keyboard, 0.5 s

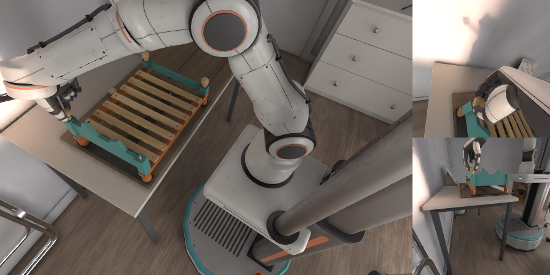R -406 629 475, -1 100 -1, -40 1 92, 24, tips 21 44 176, 34 88 178, 9 89 178, -14 57 88, -29 56 79. Base. Camera 1617, 7 84 54, 100 -8 0

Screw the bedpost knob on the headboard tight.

> w1 e45 x15 ring 0 2 -6 little -1 2 -4
